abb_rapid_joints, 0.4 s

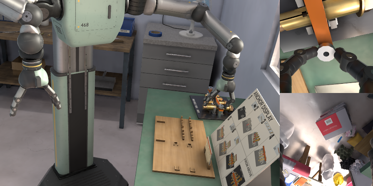R joints -30 118 22 132 -66 11 57, 381 -358 248, 0 0 -100, 0 100 0, 126, tips 0 -75 145, 23 74 147, 0 74 147, -23 74 147. L joints 74 72 -93 81 -70 -2 -43, 471 541 82, 0 0 -100, 79 62 0, 21, tips 0 20 145, 23 -89 140, 0 -19 146, -23 -79 145. Torso joints 795. Camera 1330 -633 788, -72 54 -44, 57 82 8
T_ROB_R: MoveAbsJ [-30.0,118.0,22.1,132.0,-65.7,10.7,56.8], vmax, fine, tool0;
T_ROB_R: g_MoveTo 126.1;
T_ROB_R: Set_thumb [0.0,-75.3,145.1];
T_ROB_R: Set_index [23.0,73.6,146.7];
T_ROB_R: Set_middle [0.0,73.6,146.7];
T_ROB_R: Set_ring [-23.0,73.6,146.7];
T_ROB_L: MoveAbsJ [73.6,71.9,-93.4,81.0,-70.0,-2.2,-43.0], vmax, fine, tool0;
T_ROB_L: g_MoveTo 20.5;
T_ROB_L: Set_thumb [0.0,19.7,144.9];
T_ROB_L: Set_index [23.0,-88.7,140.2];
T_ROB_L: Set_middle [0.0,-18.6,146.1];
T_ROB_L: Set_ring [-23.0,-79.2,144.9];
Set_torso [795.0];

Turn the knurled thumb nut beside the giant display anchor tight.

T_ROB_R: MoveAbsJ [-30.0,118.1,22.2,132.0,-65.7,10.7,56.9], vmax, fine, tool0;
T_ROB_L: MoveAbsJ [77.6,71.9,-99.2,81.3,-68.5,-0.9,-94.4], vmax, fine, tool0;
T_ROB_L: g_MoveTo 6.1;
T_ROB_L: Set_thumb [0.0,9.2,141.3];
T_ROB_L: Set_index [23.0,-89.7,139.7];
T_ROB_L: Set_middle [0.0,-3.0,140.5];
T_ROB_L: Set_ring [-23.0,-79.9,144.5];
